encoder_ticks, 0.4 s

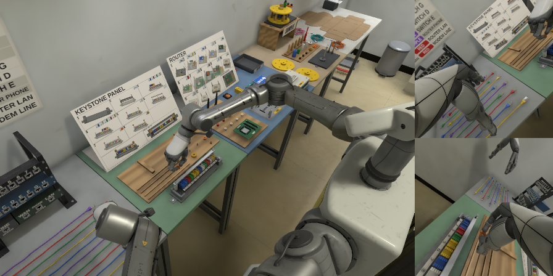R joints 77 34 -78 90 98 -47 -26, 644 51 95, 0 0 -100, 1 100 0, 2, tips 18 38 122, 19 65 123, 7 48 72, -11 45 64. L joints 49 97 -62 130 59 -44 51, 562 397 191, -1 0 -100, -98 20 0, 104, tips 9 10 133, 25 -112 135, 6 -113 135, -11 -113 131. Torso joints 766. Base. Camera 122 562 995, 43 -57 -71, -77 -64 5
2927,2434,1158,3069,3165,1515,1757,2,18,38,122,19,65,123,7,48,72,-11,45,64,2606,3150,1341,3523,2722,1546,2627,104,9,10,133,25,-112,135,6,-113,135,-11,-113,131,766,0,0,2048

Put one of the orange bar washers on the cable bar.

2947,2455,1124,3132,3056,1562,1965,0,18,42,121,19,62,122,7,48,72,-11,45,63,2606,3150,1341,3523,2721,1546,2627,104,9,10,133,25,-112,135,6,-113,135,-11,-113,131,766,0,0,2048
